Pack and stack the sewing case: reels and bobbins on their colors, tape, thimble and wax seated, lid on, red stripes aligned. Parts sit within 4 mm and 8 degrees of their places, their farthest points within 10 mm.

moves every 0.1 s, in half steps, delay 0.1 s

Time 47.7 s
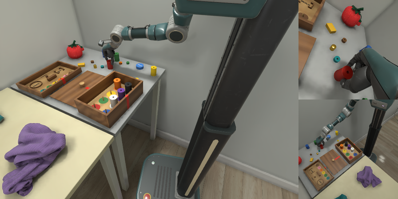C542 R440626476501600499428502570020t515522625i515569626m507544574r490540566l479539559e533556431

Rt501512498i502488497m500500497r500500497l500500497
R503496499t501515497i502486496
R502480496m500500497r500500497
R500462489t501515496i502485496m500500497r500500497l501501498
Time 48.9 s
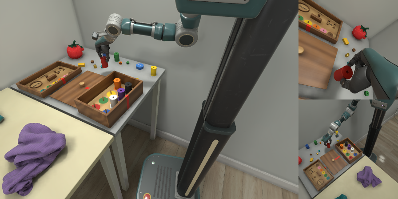C542 R440606446501600500421501561018t515523624i515568625m507544565r490541557l479541552e542558426

R501478388498486499500
R499480387500486500500
R499486387500488500500r500502499
R499488385500488500500e495512459
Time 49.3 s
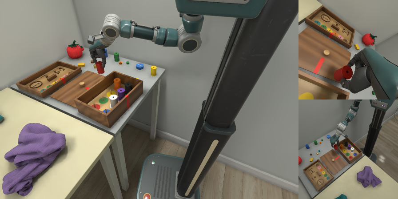C542 R440601423501600500415501553018t515523624i515568625m507545563r490541557l478542551e543561417

R499494385500488500500e494510461
R499498385500488500500e492508462
R499506385498488499500e487506479
R499514387498486499500e480502501
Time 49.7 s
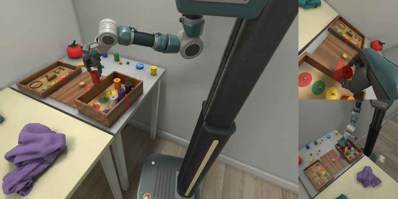C542 R440600400501600500411501546018t515523624i515568625m507545563r490543556l478542551e542564408

R500532400500488500500e480502502
R501550418500490500500e488502487
R502556449e497502486
R503552477e496500505
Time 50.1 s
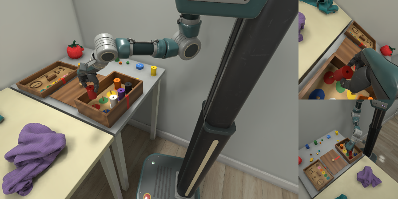C542 R440608381501600500408501539018t515523624i515568625m507545563r490543556l478542551e538564406

R503532497e497498514
hold
hold
hold
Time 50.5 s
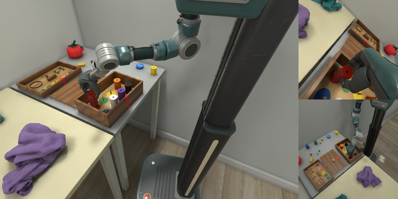C542 R440614380501600500408501539018t515523624i515568625m507545563r490543556l478542551e538564407

R501500498
hold
R500504500502500501500
R500506500
R501510498
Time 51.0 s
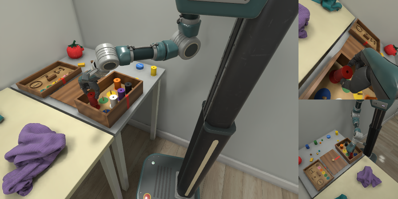C542 R440614381501600500408501539018t515523624i515568625m507545563r490543556l478542551e538564407

R501510498
R503510499
R503510499
R503512499
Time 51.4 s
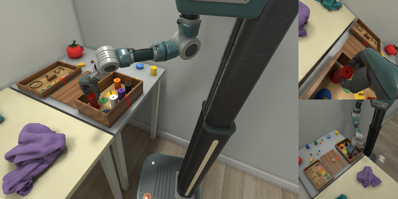C542 R440616381501600500408501539018t515523624i515568625m507545563r490543556l478542551e538564407

R502512496
R502512496t500515497
R502510496
R503510499
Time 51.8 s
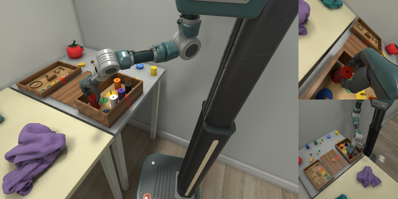C542 R440619381501600500408501539018t515523624i515568625m507545563r490543556l478542551e538564406

R501508498
hold
hold
hold
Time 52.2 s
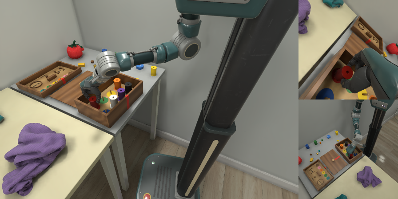C542 R440621381501600500408501539018t514523624i515568625m507545563r490543556l478542551e538564406

Rt500510498i501490498
R501500498t500502500i500498500
Rt500499500i500501500
Rt500498500i500501500
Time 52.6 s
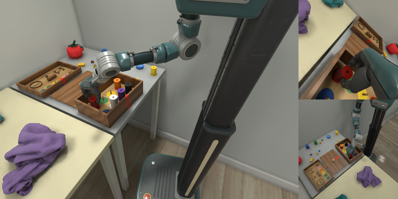C542 R440621381501600500408501539020t514522624i514569626m507545563r490543556l478542551e538564406

R503500499t500498500i500502500
Rt500498500i500502500
Rt500496500i500505500m500499503r500499502l500499501
Rt501498500m500499506r500497503l500499504
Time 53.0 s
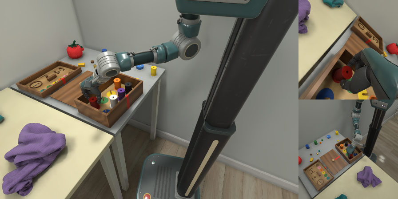C542 R440621381501600500408501539023t514520624i515571626m507545563r490543556l478542551e538564406

Rr500498506l500499503
R501490498m499500506r500499504l501499505
R501474498m499500506l500500503
R513460510500506500500t500498500i500502500r500500502l500500503
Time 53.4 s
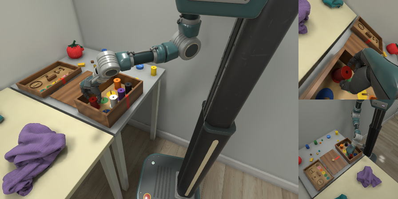C542 R440620381501600500408501539026t515518624i514575626m506544570r490540562l478540556e538564406

R538458535500516500500r500500502l500500502
R560464559500528500500r500500502e558490522
R573474575500534500500r500500502
R575484580500536500500r500500502
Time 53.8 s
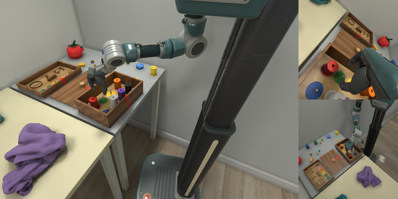C542 R448612390501600500414501551029t515516624i515577626m506543574r490540564l478540558e545563409

R577490581500538500500r500500502l501499501
R578492579501538498500
R577494581503538499500e565472511
R577496581503538499500e562470512
